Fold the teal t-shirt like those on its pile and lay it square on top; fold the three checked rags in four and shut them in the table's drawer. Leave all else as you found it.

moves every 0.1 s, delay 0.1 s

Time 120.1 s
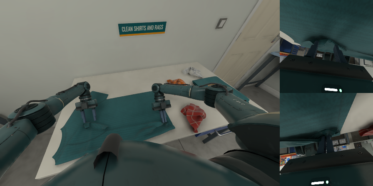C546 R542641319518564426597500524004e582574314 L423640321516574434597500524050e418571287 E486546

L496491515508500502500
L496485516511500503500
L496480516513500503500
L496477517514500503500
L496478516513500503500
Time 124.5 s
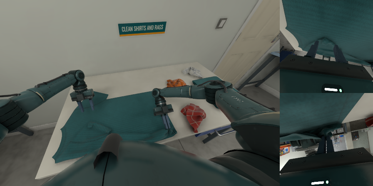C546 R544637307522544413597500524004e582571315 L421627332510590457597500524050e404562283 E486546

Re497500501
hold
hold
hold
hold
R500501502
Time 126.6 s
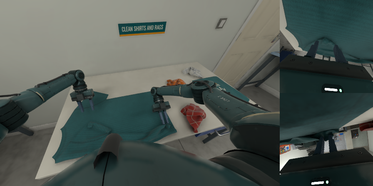C546 R543640316521540411597500524019e570573318 L421627332510590457597500524050e404562283 E486546

R498501506500500500516
R498501508501500500500
R497500510503500500500
R497499513505500501500
R496498515506499502500
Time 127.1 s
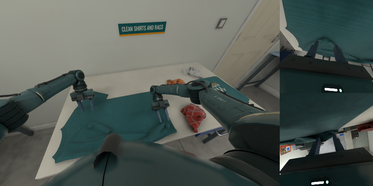C546 R542640319521542412597500523040e566573318 L421627332510590457597500524050e404562283 E486546

R496494515509500503500
R496490514513500503500
R498486510516500504500
R499484506517500504500e533470502
R500484501518500504500
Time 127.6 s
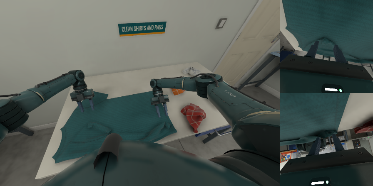C546 R541636327519562424597500524040e572566320 L421627332510590457597500524050e404562283 E486546

R501487497517500504500
R501492497510501503500
R500497499503501502500
hold
hold
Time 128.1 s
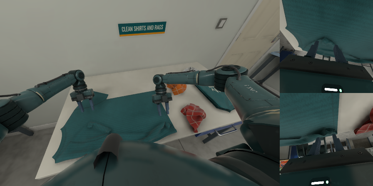C546 R541631326515577438597500524040e585556319 L421627332510590457597500524050e404562283 E486546

R499501495501500500506 L502500493501502499500
R497501490503500501518 L504501487502504499503e483497488
R495500485505500501500 L506502480503506498500
R494500482507500501518 L508502476504508498503
R493501478507500502500 L510503472505509497500
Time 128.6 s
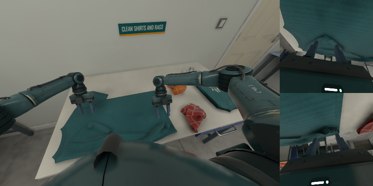C546 R539631321514580442597500524062e588555318 L423628326509591460598498517055e398561279 E486546

R493501476507500502519 L510504471505510497500
R494501476508500502500 L510506471505510496500
R495501476508500502519 L510507472504510496504
R496502476508500502500 L510507474504510497500
R496502475508500502500e510496495 L510508475505510497500
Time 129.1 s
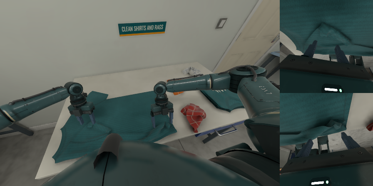C546 R536632309511588454597500524099e595554315 L428631311508594467600491498059e387563267 E486546

R497505472509500503500e509497495 L509510475506511497500
R497509470511500503500 L509513474506512498500
R498514470512500503500 L509515476506512498500
R498517474511500503500 L509517480506511498500e494502488
R498518485509500503500 L507518489504509498500
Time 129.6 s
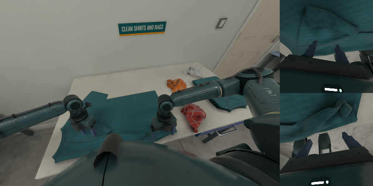C546 R534637294507596472597500524100e599554312 L433637298505597476597489476059e381565258 E486546

R498517496506500502500 L507517498503506499500
R499516505 L506514505
R499513510 L504510508501501500500
R500507508 L501506505
R500502503
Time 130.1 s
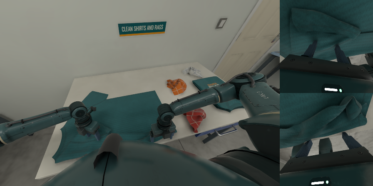C546 R533645294505598479597500524100e598559311 L436645299505598480594489468059e383568259 E486546

hold
hold
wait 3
R500500503 L501500503
R500500507 L502500506
R501500511 L503500509
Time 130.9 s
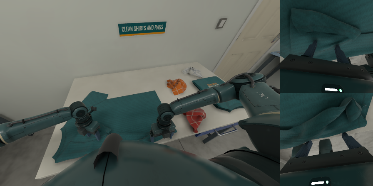C546 R533645295505598479597500524100e598559311 L436645299505598480594489468059e383568259 E486546

R501500513 L503501511
R501500514 L504501513
R501500516 L505500513
R501500516 L505500513
R501500516 L504500514
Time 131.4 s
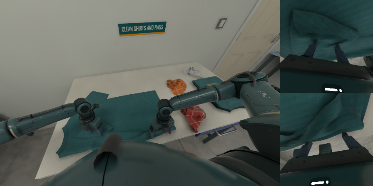C546 R534645302505598479597500524100e598558311 L438645305505598480594489469059e386569263 E486546

R501500516 L504500514
R501500517 L505501514
R501500517 L505501514
R501500516 L504500514
R501500516e497496503 L504500514
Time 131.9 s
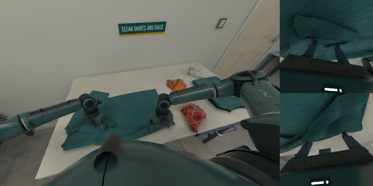C546 R534645310505598479597500524100e598557312 L440645312505598480594489469059e391570268 E486546

R501500516e497496503 L505501513
R501500516e498497502 L505501513
R501500516 L505500513
R501500517501500500500 L504500514
R501500516 L504500514
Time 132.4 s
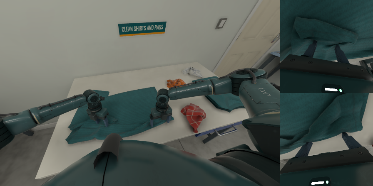C546 R535645318505598479597500524100e596556313 L442645318505598480594489468059e396570273 E486546

R501496515 L504497513
R500493513 L504493512
R500491511 L503491511
R500491509 L503491510
R500492508 L502492507
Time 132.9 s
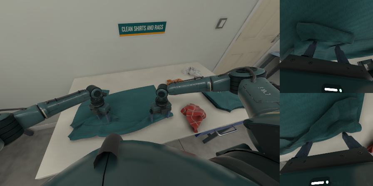C546 R536643326505598480597500524100e595555314 L444643326505598480594489469059e400570277 E486546

R500494506 L501494505
R500497503 L501497503
R500499501
hold
hold
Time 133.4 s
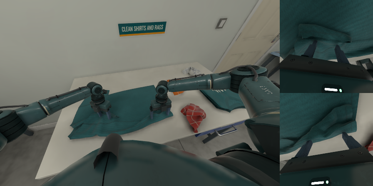C546 R536640329505598480597500524100e595554314 L445640328505598480594489468059e401569279 E486546

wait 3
R501500501 L496498496500498500506
R501500501501500501500 L493495492501495501515
R502500501503500501500 L489494488502491502500
R503500501503500501500 L486494485503489503516e479493485
R503500502503500501500 L484495483504487503500e477493481
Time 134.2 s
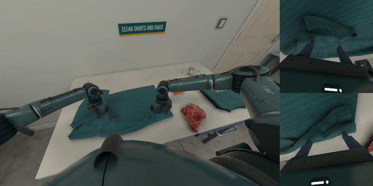C546 R536640329504598482597500524100e596554314 L442638324505598483597491477079e397568276 E486546

R503500502504500501500 L483495482504486503515e477493479
R503500502504500501500 L482497482504486503500
R504500502504500501500 L482499483504487503505
R504500501504500501500 L482501483503488502500
R504501502505500501500 L481502483503489502500
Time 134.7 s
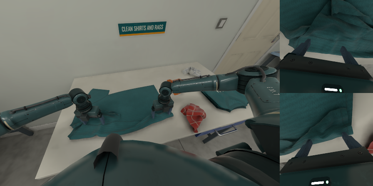C546 R538640330502599489597500524100e599553312 L432636315502600491600498501100e385564265 E486546

R504503502504500501500 L481505484503490501500
R504505502504500501500 L481509484503491501500
R504505502504500501500 L482511486503492501500
R504505501504500501500 L483511487503492501500
R503504501503500501500 L487510490502494501500
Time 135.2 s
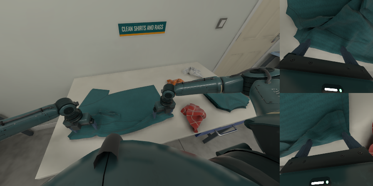C546 R540642331500600497597500524100e602553310 L422640307501600498598500518100e378564253 E486546

R502503501502500500500 L490508493502496501500
R501502501501501500500
Re499498501 L498501499500499500500
hold
hold
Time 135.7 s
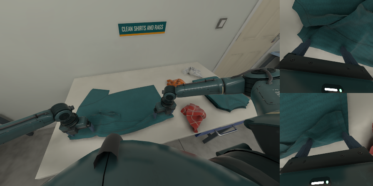C546 R541643331500600500597500524100e603553309 L419643304500600500597500524100e376564248 E486546

R500500500
hold
L500501500
R500501500
L500502500
R500501500
R500501500 L500502500
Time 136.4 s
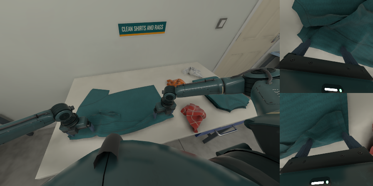C546 R541643331500600500597500524100e603553309 L419643304500600500597500524100e376564248 E486546

R500502500
L500502500
R500501500
R500501500
L500501499
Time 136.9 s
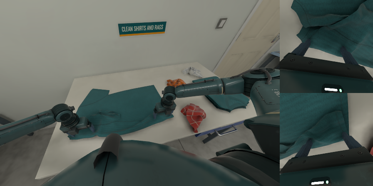C546 R541644331500600500597500524100e603553309 L419644304500600500597500524100e376565248 E486546

R500502498 L500502498
R500502497 L500502497
R500501494 L500501494
R500501491 L499501490
R500501487 L499501487
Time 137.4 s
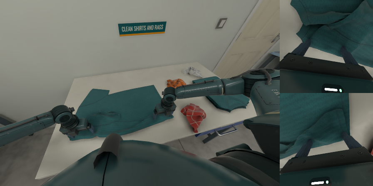C546 R541644329500600500597500523100e603554309 L419645302500600500597500524100e376565247 E486546

R500501484 L499501485
R500501482 L499502482
R500502481 L499502480
R499501479 L498501478
R499501478 L498501478
